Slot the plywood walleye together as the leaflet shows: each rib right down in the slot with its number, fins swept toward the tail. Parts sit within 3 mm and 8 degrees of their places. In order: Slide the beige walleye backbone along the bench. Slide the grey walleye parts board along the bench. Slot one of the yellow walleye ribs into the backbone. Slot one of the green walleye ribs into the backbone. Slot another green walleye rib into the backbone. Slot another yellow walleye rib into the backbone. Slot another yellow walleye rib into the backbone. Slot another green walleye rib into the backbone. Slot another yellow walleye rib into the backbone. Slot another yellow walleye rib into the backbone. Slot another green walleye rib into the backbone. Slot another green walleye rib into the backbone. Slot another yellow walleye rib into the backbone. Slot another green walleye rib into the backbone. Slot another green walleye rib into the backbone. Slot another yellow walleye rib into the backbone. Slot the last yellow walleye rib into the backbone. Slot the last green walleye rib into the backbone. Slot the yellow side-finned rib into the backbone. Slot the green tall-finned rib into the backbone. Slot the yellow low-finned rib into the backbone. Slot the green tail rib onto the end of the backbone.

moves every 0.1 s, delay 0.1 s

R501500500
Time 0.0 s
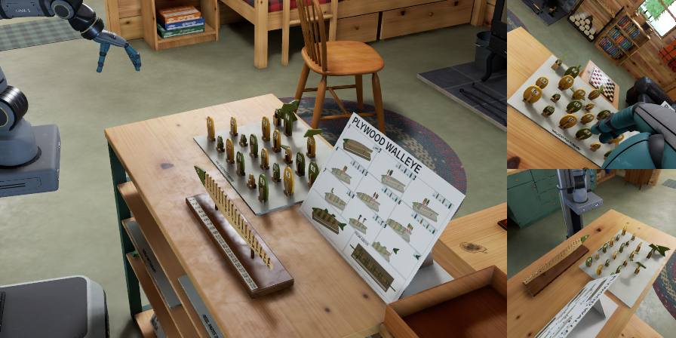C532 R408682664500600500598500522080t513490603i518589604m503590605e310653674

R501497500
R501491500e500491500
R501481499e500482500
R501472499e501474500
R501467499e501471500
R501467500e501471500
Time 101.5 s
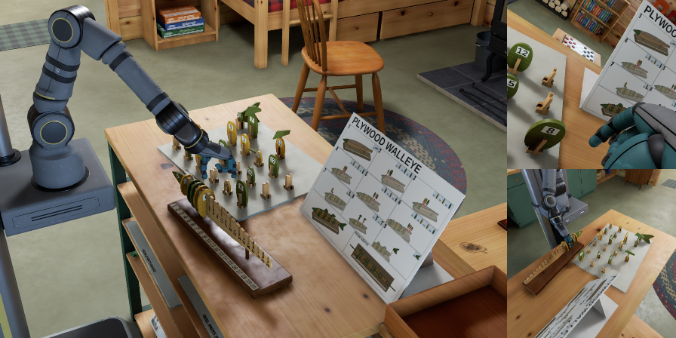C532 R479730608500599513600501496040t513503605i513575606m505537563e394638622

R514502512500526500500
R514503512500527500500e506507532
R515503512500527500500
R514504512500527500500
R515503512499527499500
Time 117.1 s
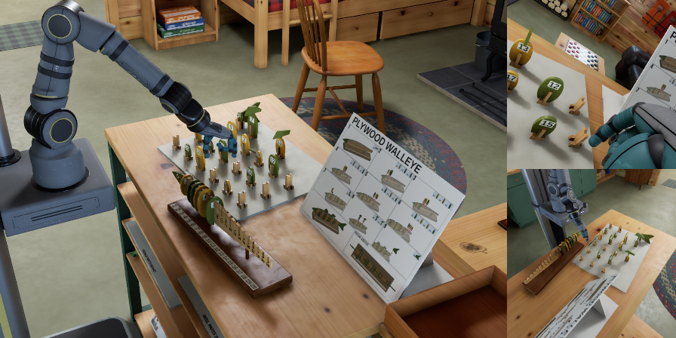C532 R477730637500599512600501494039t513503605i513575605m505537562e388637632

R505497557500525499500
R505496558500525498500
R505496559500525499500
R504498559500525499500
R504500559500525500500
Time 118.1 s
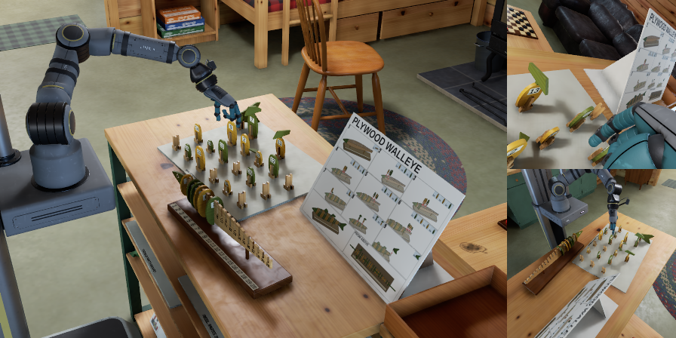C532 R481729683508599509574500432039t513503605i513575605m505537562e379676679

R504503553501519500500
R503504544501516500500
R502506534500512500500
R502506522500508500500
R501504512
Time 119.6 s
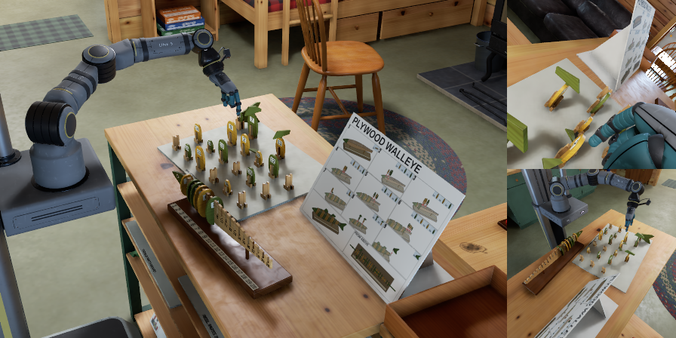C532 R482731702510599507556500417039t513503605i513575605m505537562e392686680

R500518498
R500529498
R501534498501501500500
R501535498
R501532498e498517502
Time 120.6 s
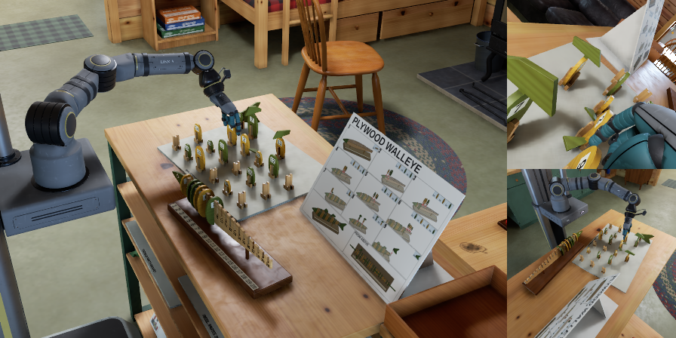C532 R482749702510599507556500417039t513503605i513575605m505537562e391694681

Rt500501500i500497500
Rt500506500i500492500
Rt500510500i500489500
Rt500510500i500495500
Ri500496500
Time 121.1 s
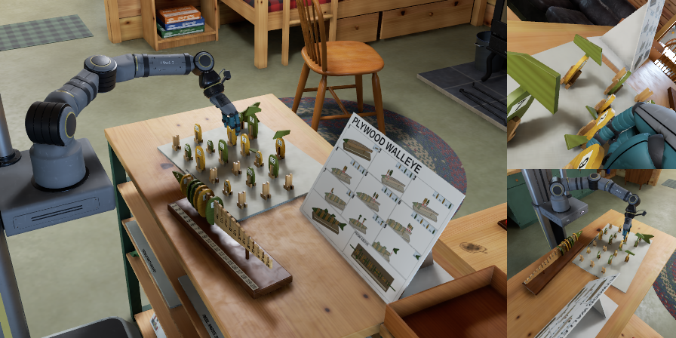C532 R482749701510599507556500417030t513509605i513567605m505537562e391694681

Rt500503499i500494499
Rt501510499i501486498m501500497
Rt501516498i502480496
Ri502482497
Rt501521497i502480496m500500497
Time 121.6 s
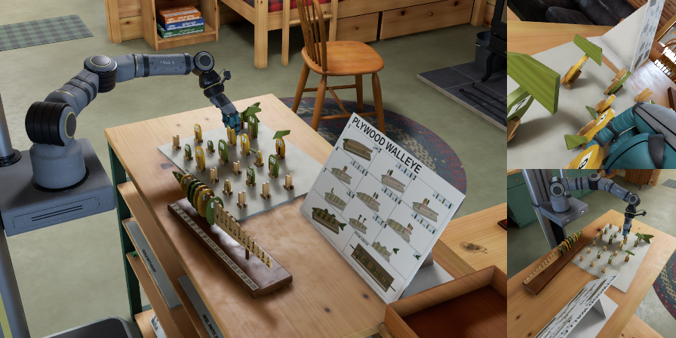C532 R482749701510599507556500417029t513509605i513565605m506537559e391694681

hold
Rm500500497
Rm500500497
hold
hold
R501487499m500500498
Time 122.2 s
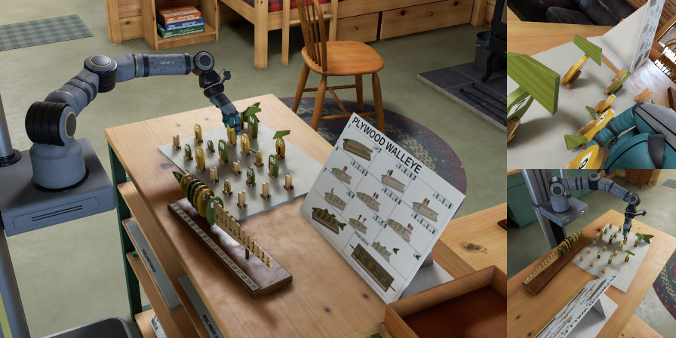C532 R482749701510599507556500417028t512510605i513565605m506537555e391694681

R501473499
R501454498500498500500
R500441495500494500500
R500437484500488500500m500501499
R499439470500482500500e473458496
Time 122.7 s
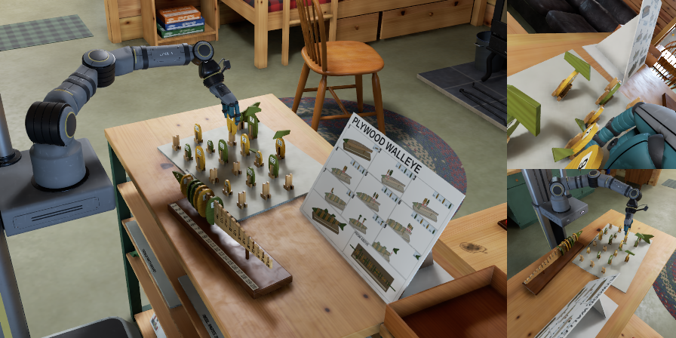C532 R482732700510599508560500420028t512510605i513565605m506537553e389685681

R499454452500478500500e466456493
R498469439500476500500e466455489
R498485432500475500500
R498494430500475500500
R497499431499474500500
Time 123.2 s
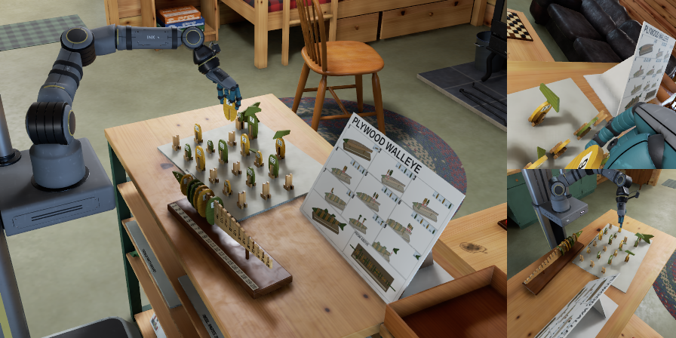C532 R481720682507599511580501440029t512510605i513565605m506538553e377667676

R497501432499474500500
R497502433499474500500
R498502434499475500500
R498501435499475500500
R498501436499475500500
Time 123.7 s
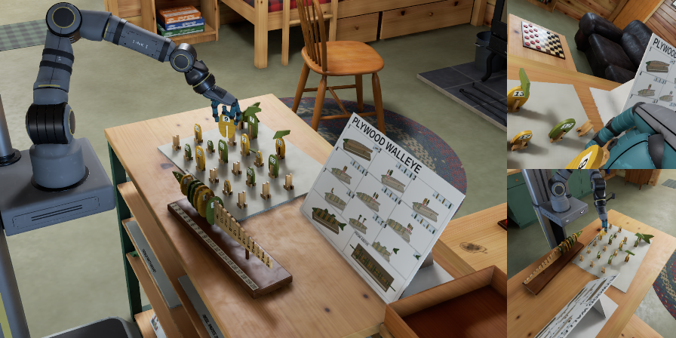C532 R480720655503599513596500472029t512510605i513565605m506538553e380644654

R498501436500474500500
R498500436500474500500
R499498435500474500500
R499496434500474499500
R499497433500474499500e523505488
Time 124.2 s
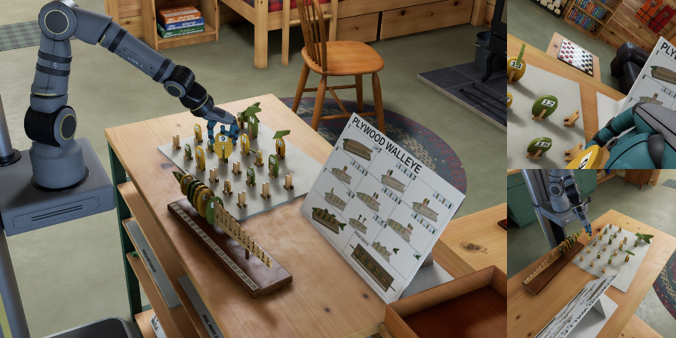C532 R479720628498599513600501509029t512510605i513565605m506538553e387636626

R499498431500474499500
R499499430500474499500
R499500430500475499500
R498501436500478500500
R498502443500481500500
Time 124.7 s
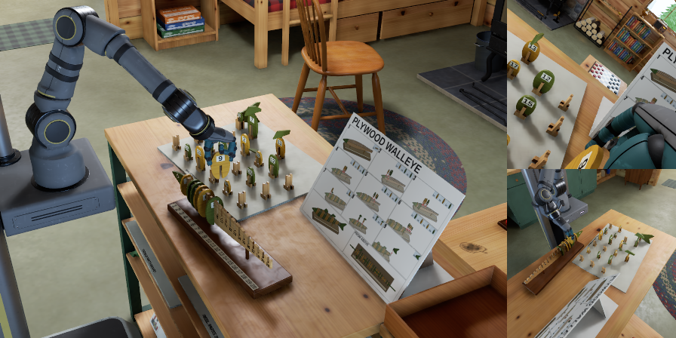C532 R478720601495599511591500542029t512510605i513565605m506538553e401641624

R498504455500486500500
R498505466500490500500
R499505480500494500500
R500503490
hold
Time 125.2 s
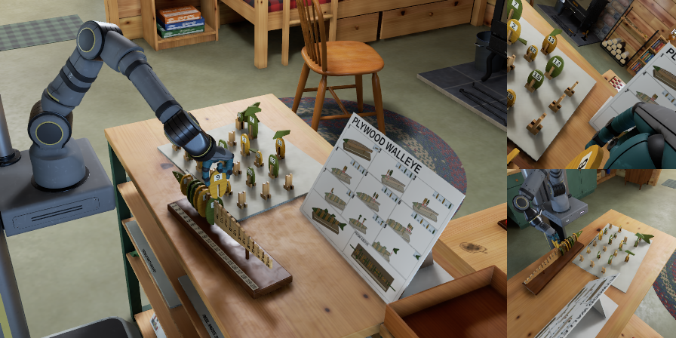C532 R478721588493599511584500555029t512510605i513565605m506538553e411646618

Rt503520497
hold
hold
hold
hold
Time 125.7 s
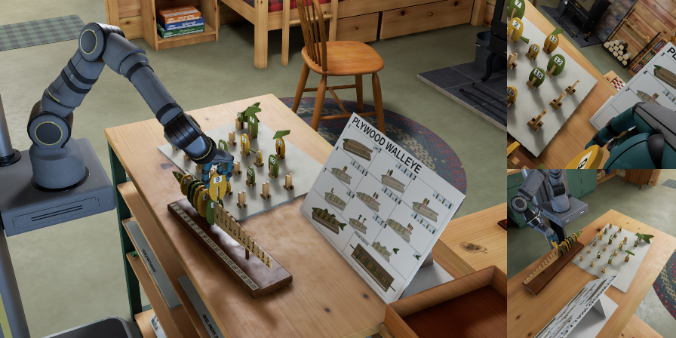C532 R478722587493599510583500555029t514509605i513564605m506538553e411647618

R500500501
Rt500521497
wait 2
R501500501
R501502501500499500500
R501504501500498500500
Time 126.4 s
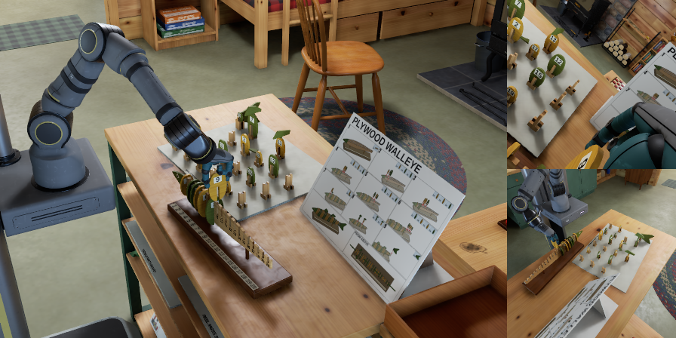C532 R478722588493599510583500555029t513510605i513565605m506538553e411647618

R501506501500497499500
R500507500
R500508500
R500508500
R500508500
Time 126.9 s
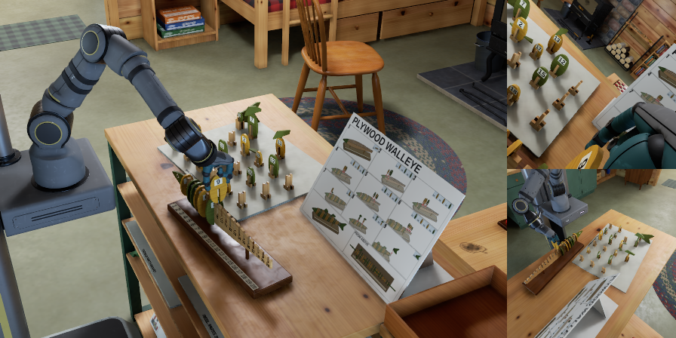C532 R478725588494599510582499557029t513510605i513565605m506538553e412648618

R501507500
R501507500
R501507500
R500508500
R500508500
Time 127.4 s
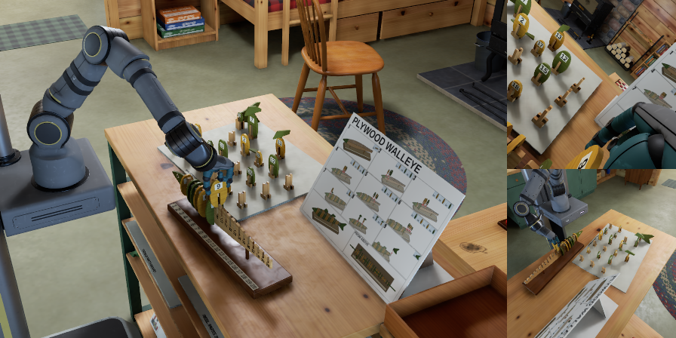C532 R478727588494599510582499557029t513510605i513565605m506538553e413649618

R500508500
R500507500
R500507500e505504503
R500507500e505504503
R501508500e505504502
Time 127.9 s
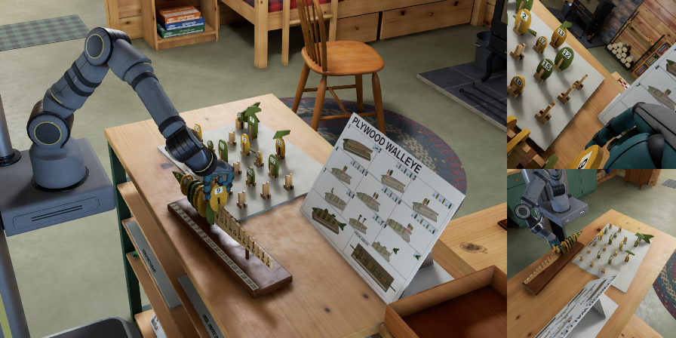C532 R478730588494599510582499557029t513510605i513565605m506538553e415650618

R501508501
R501508501
R500507501
R500507500
R500506500
